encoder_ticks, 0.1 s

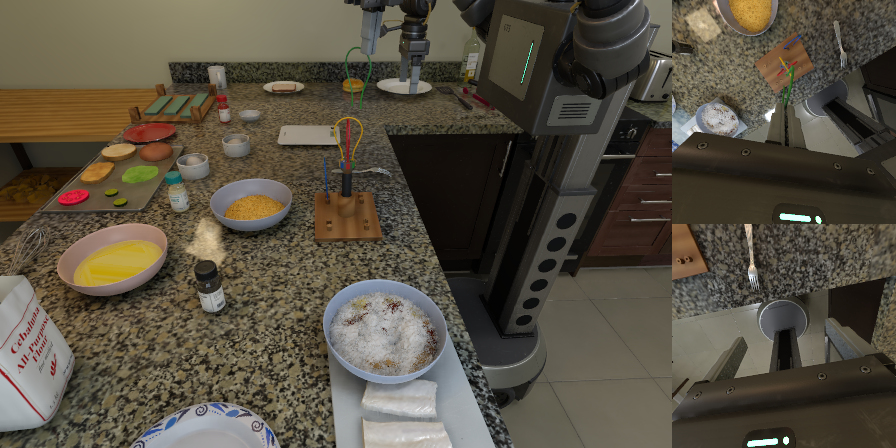R joints 131 15 -106 129 -61 28 -154, 374 -96 255, 0 0 -100, 0 -100 0, 110. L joints 144 20 -129 84 -74 50 98, 549 233 412, 7 -8 -99, -75 -66 0, 2. Torso joints 805. Camera 681 1016 559, -8 -81 -58, -100 9 1
3535,2216,844,3513,1355,2361,293,110,3683,2278,582,3005,1207,2614,3161,2,805

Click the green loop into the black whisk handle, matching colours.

3535,2213,845,3512,1355,2362,295,110,3643,2272,609,3011,1225,2576,3215,0,805
